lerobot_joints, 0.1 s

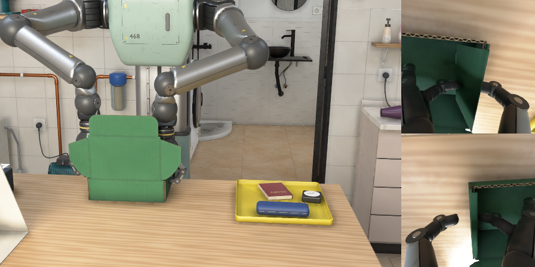R joints 84 28 -114 99 -63 -9 67, 476 -129 45, 0 3 -100, -4 100 3, 32, tips 0 -26 129, 23 99 132, 0 24 130, -23 103 129. L joints 73 24 -99 92 -72 -18 68, 490 91 33, 3 -1 -100, -3 100 -2, 26, tips 0 23 128, 23 -97 134, 0 -21 128, -23 -98 133. Torso joints 892. Base. Camera 2026 312 595, -97 -7 -25, -7 100 1
{"right_j1.pos": 84.0, "right_j2.pos": 28.4, "right_j3.pos": -113.6, "right_j4.pos": 99.3, "right_j5.pos": -63.0, "right_j6.pos": -8.8, "right_j7.pos": 67.5, "right_grip.pos": 25, "right_thumb_x.pos": 0.0, "right_thumb_y.pos": -25.6, "right_thumb_z.pos": 128.7, "right_index_x.pos": 23.0, "right_index_y.pos": 99.3, "right_index_z.pos": 132.0, "right_middle_x.pos": 0.0, "right_middle_y.pos": 23.8, "right_middle_z.pos": 130.3, "right_ring_x.pos": -23.0, "right_ring_y.pos": 102.6, "right_ring_z.pos": 129.2, "left_j1.pos": 72.8, "left_j2.pos": 24.4, "left_j3.pos": -99.1, "left_j4.pos": 92.2, "left_j5.pos": -72.5, "left_j6.pos": -17.7, "left_j7.pos": 67.8, "left_grip.pos": 21, "left_thumb_x.pos": 0.0, "left_thumb_y.pos": 23.1, "left_thumb_z.pos": 127.7, "left_index_x.pos": 23.0, "left_index_y.pos": -96.6, "left_index_z.pos": 134.1, "left_middle_x.pos": 0.0, "left_middle_y.pos": -20.8, "left_middle_z.pos": 128.4, "left_ring_x.pos": -23.0, "left_ring_y.pos": -98.3, "left_ring_z.pos": 132.7, "t1.pos": 891.8, "forward.pos": 0.0, "left.pos": 0.0, "turn_left.pos": 0.0}

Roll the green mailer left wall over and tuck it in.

{"right_j1.pos": 84.1, "right_j2.pos": 32.7, "right_j3.pos": -111.9, "right_j4.pos": 101.0, "right_j5.pos": -59.9, "right_j6.pos": -6.4, "right_j7.pos": 64.2, "right_grip.pos": 25, "right_thumb_x.pos": 0.0, "right_thumb_y.pos": -26.4, "right_thumb_z.pos": 128.9, "right_index_x.pos": 23.0, "right_index_y.pos": 102.5, "right_index_z.pos": 128.9, "right_middle_x.pos": 0.0, "right_middle_y.pos": 24.4, "right_middle_z.pos": 130.3, "right_ring_x.pos": -23.0, "right_ring_y.pos": 102.6, "right_ring_z.pos": 129.2, "left_j1.pos": 71.8, "left_j2.pos": 26.3, "left_j3.pos": -100.2, "left_j4.pos": 97.0, "left_j5.pos": -69.7, "left_j6.pos": -24.5, "left_j7.pos": 69.6, "left_grip.pos": 16, "left_thumb_x.pos": 0.0, "left_thumb_y.pos": 20.1, "left_thumb_z.pos": 127.7, "left_index_x.pos": 23.0, "left_index_y.pos": -95.9, "left_index_z.pos": 134.7, "left_middle_x.pos": 0.0, "left_middle_y.pos": -17.4, "left_middle_z.pos": 128.4, "left_ring_x.pos": -23.0, "left_ring_y.pos": -96.3, "left_ring_z.pos": 134.6, "t1.pos": 891.8, "forward.pos": 0.1, "left.pos": -0.1, "turn_left.pos": 0.0}
